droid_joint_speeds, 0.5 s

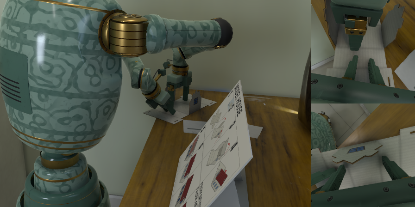R joints 100 18 -114 89 -113 77 -46, 514 -75 24, 1 1 -100, 100 9 1, 89. L joints 85 -8 -115 100 63 -108 150, 430 -101 17, 67 -8 -74, -12 -99 0, 26. Torso joints 244. Base. Camera -559 -959 566, 68 64 -37, 69 -72 3

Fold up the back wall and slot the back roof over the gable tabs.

[0.16, 0.05, 0.05, 0.11, 0.07, 0.12, -0.03, 0.19, 0.00, 0.00, 0.00, 0.00, 0.00, 0.00, 0.00, 0.76, 0.000, 0.000, 0.000, 0.000]
